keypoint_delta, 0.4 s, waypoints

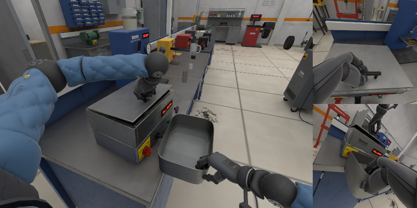R 169 491 311, -34 90 27, -44 -41 80, 11, tips 17 34 123, 25 64 125, 6 58 125, -13 56 121. L -25 293 560, 36 77 53, 93 -26 -27, 0, tips 16 -45 121, 25 -58 125, 6 -49 124, -14 -58 120. Head 36 32. Camera 565, 0 53 85, 100 0 0

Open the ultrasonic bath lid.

R500497500495496509504504492t502531486i499485495m500488493r500498499 L453430525528490486531495488t508473485i499518492m500508495r500498501 E500500
